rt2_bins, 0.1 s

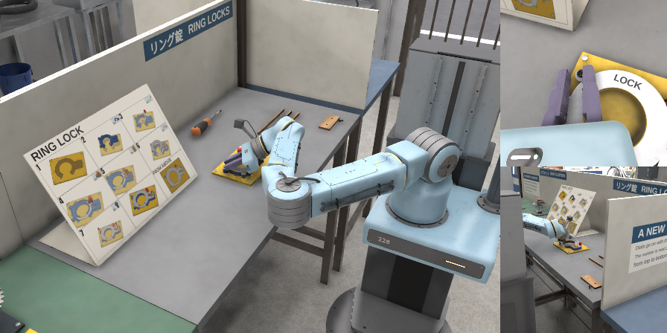R 184 -524 888, 46 -75 -47, -86 -51 -1, 16. Camera 1214 113 1679, -73 -40 -55, -48 88 0

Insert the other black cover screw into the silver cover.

0 128 128 128 128 128 128 174
